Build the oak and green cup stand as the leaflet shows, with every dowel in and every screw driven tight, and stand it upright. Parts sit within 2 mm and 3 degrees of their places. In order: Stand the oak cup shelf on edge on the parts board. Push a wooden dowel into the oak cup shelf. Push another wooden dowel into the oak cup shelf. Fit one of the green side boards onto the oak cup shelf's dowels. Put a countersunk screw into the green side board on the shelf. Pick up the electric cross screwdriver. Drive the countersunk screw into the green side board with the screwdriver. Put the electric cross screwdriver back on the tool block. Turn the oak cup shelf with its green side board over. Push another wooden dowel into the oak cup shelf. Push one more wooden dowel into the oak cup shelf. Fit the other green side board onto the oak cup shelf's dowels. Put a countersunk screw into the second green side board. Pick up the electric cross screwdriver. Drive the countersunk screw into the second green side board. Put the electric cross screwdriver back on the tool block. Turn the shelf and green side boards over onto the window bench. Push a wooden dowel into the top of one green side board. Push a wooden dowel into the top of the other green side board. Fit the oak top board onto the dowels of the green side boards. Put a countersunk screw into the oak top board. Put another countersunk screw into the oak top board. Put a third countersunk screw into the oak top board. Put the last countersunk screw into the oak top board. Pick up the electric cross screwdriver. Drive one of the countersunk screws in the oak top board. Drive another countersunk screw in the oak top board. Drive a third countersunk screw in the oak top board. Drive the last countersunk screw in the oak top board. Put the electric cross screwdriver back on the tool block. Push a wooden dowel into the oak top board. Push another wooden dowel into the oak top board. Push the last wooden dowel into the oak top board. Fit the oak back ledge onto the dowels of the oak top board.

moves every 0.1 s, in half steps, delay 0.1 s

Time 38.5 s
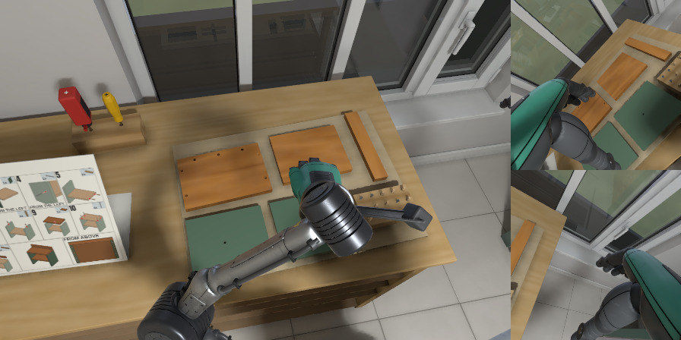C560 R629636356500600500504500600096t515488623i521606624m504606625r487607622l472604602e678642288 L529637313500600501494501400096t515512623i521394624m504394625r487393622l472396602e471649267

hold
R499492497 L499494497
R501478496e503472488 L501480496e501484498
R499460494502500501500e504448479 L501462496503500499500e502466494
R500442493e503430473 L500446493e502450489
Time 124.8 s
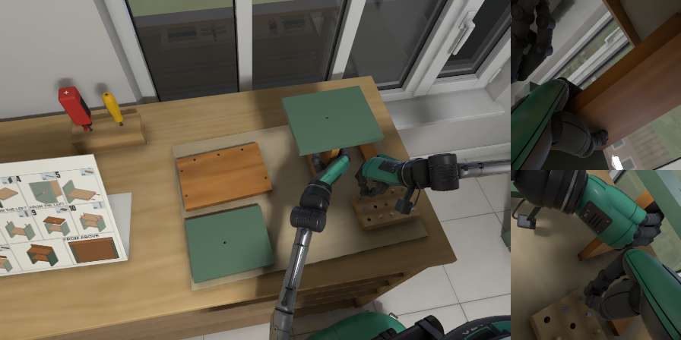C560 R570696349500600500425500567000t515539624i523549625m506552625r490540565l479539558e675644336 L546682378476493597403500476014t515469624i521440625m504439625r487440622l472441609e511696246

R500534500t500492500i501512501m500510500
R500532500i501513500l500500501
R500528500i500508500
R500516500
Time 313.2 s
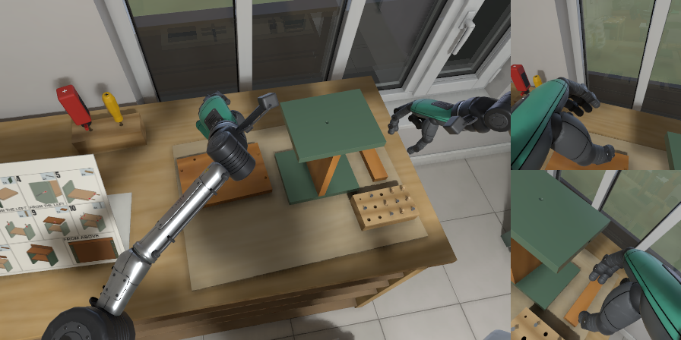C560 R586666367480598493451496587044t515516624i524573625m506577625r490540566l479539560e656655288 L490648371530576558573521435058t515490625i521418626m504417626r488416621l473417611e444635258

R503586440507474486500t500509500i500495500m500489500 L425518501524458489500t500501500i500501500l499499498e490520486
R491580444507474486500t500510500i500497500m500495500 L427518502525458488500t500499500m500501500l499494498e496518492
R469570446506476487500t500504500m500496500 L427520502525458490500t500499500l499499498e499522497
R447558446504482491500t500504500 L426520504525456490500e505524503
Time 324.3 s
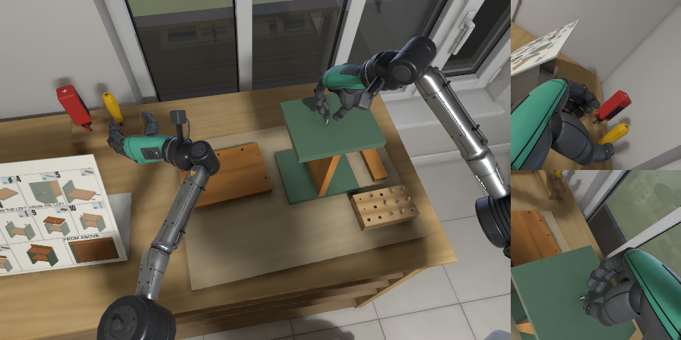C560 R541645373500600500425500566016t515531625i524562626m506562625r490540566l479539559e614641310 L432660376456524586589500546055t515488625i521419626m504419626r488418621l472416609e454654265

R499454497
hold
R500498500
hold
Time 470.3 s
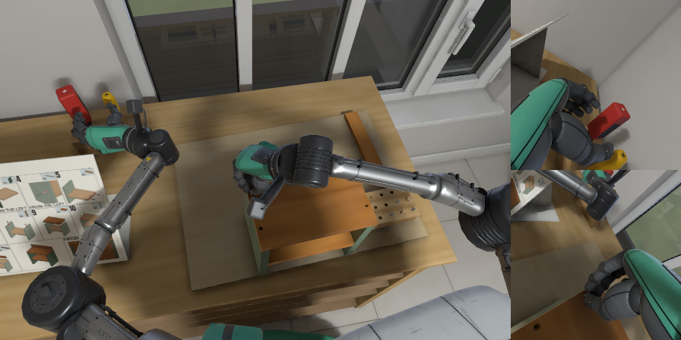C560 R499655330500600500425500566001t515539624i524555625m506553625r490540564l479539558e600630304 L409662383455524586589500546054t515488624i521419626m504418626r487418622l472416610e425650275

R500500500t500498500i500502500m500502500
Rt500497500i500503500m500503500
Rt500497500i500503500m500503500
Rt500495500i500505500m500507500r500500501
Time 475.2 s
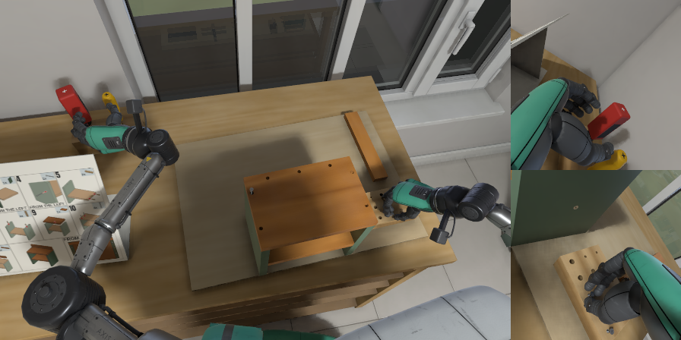C560 R589704338500600500425500566005t515535624i524555626m506557625r490540566l479539559e663653260 L409662383455524586589500546054t515488624i521419626m504418626r487418622l472416610e425650275

Rt500504500m500495500
Rt500501500i500499500m500500499
Rr500500499
Rl500500499
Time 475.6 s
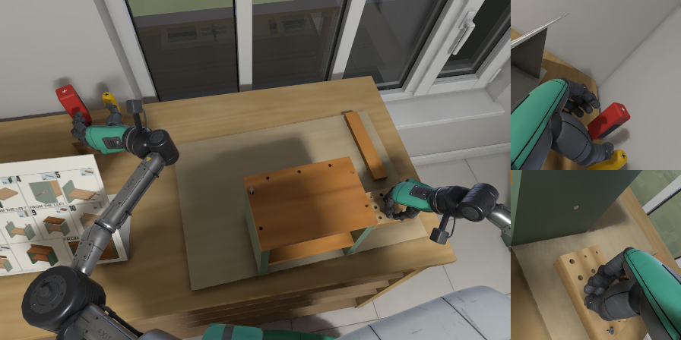C560 R589704338500600500425500566000t515537625i524552626m506553626r490540566l479539559e663653260 L409662383455524586589500546054t515488624i521419626m504418626r487418622l472416610e425650275

R500498500r500500498
hold
R500496500t500502499m500498500
R500486500
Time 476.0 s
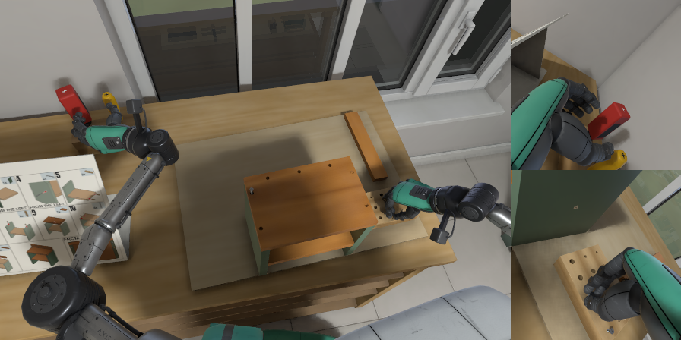C560 R589704338500600500425500566001t515537625i524552626m506554625r490540565l478539558e663653260 L409662383455524586589500546054t515488624i521419626m504418626r487418622l472416610e425650275

R500474500
R500470500t500501500
R500470500i500498500
R500470500
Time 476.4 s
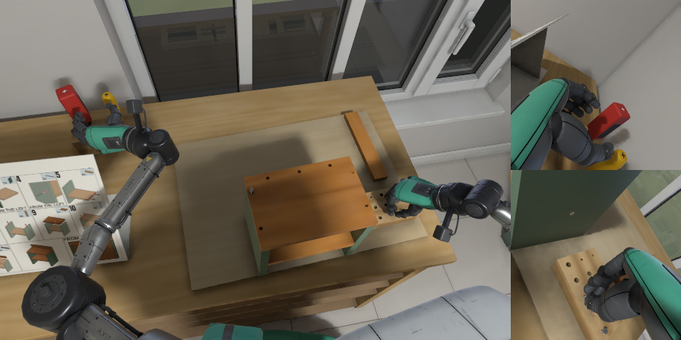C560 R589700338500600500425500566000t515537624i524552626m506553625r490540564l478539558e663651260 L409662383455524586589500546054t515488624i521419626m504418626r487418622l472416610e425650275

R500470500
R500482500i499499499
hold
hold
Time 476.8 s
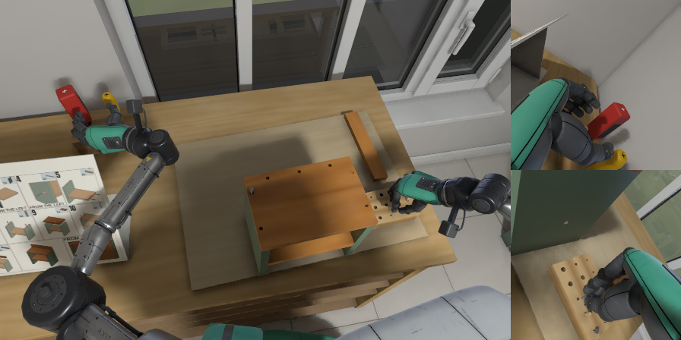C560 R589694338500600500425500566000t515537625i524550626m506553625r490540564l478539558e664650260 L409662383455524586589500546054t515488624i521419626m504418626r487418622l472416610e425650275

R498470499i501502500
R495440497i501503501
R484418495i501504501
R473412490t500503499i501502500m500499500e495474523
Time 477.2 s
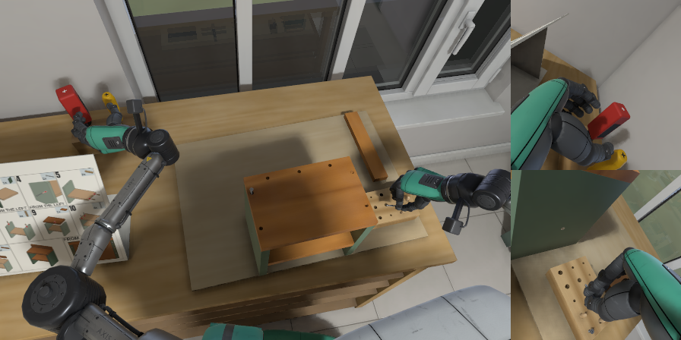C560 R588689338500600500425500567000t515537625i523547625m506553625r490540564l478539558e664649261 L409662383455524586589500546054t515488624i521419626m504418626r487418622l472416610e425650275

R467404485m500499500e491470528
R463402483e484472535
R460400484m500499500e482472538
R460402484
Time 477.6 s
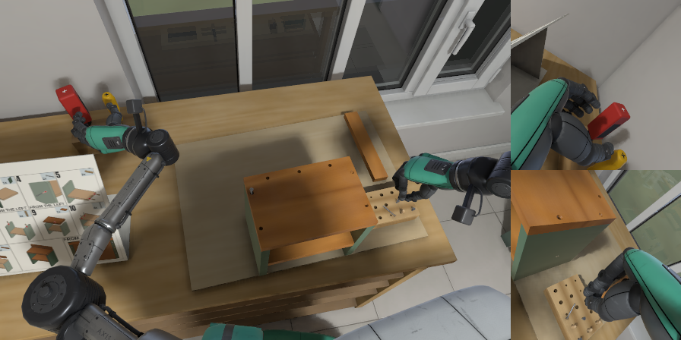C560 R582669335500600500425500566000t515538624i523547625m506552625r490540564l478539558e662643266 L409662383455524586589500546054t515488624i521419626m504418626r487418622l472416610e425650275

R456406483
R452414483
R442428479
R433444478
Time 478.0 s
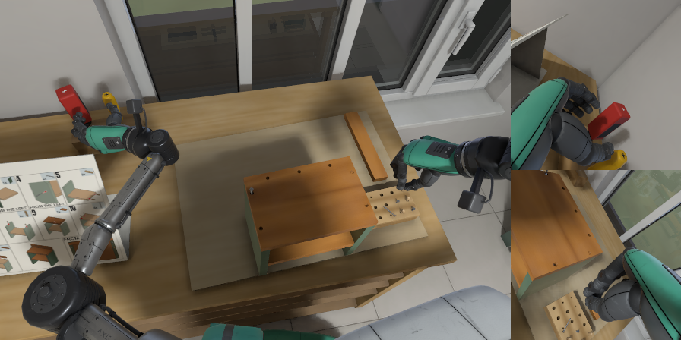C560 R574652332500600500425500566000t515538624i523547625m506551625r490540564l478539558e657637275 L409662383455524586589500546054t515488624i521419626m504418626r487418622l472416610e425650275

R423462476
R414476475e453468546
R405490474e445472548
R399498472
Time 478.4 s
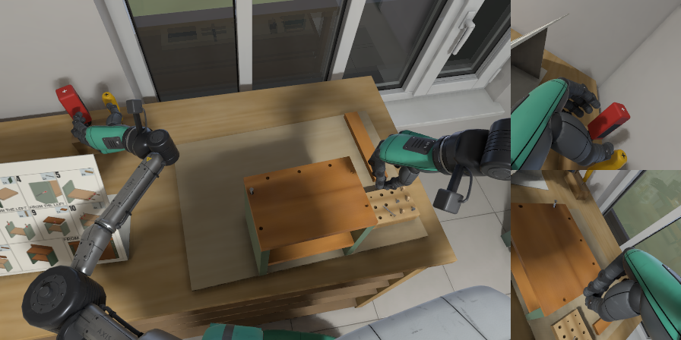C560 R557641326500600500425500566000t515538624i523547625m506551625r490540564l478539558e647631285 L409662383455524586589500546054t515488624i521419626m504418626r487418622l472416610e425651275

R397502471
R398504469
R398504469
R397504471
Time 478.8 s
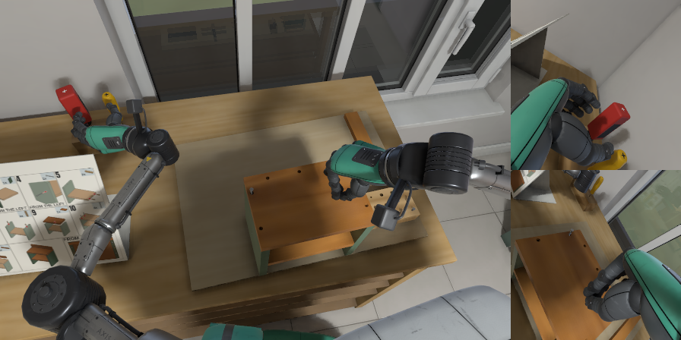C560 R536641320501600500425501566000t515538624i523547625m506551625r490540564l478539558e633627295 L409662383455524586589500546054t515488624i521419626m504418626r487418622l472416610e425650275

R397502471e415474528
R397504471e412472521
R409508474
R426516478
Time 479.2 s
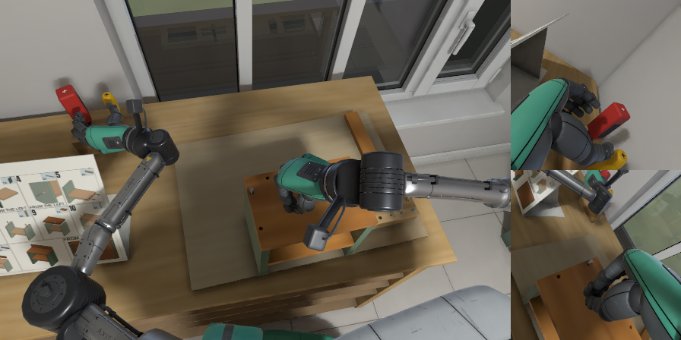C560 R515642314501600500425501566000t515538624i523547625m506551625r490540564l478539558e614621301 L409662383455524586589500546054t515488624i521419626m504418626r487418622l472416610e425651275

R457528486
R483538493
R498526499
hold
